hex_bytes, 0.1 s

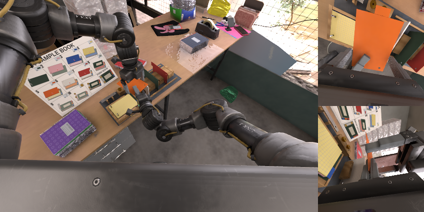R -127 518 428, -47 0 88, 0 -100 0, 1. L -127 508 446, 0 100 0, 60 0 80, 106. Base. Camera 1427, 0 85 52, 100 0 0

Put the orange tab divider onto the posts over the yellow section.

800800800800800800FFF8008008008008008002F8800800800
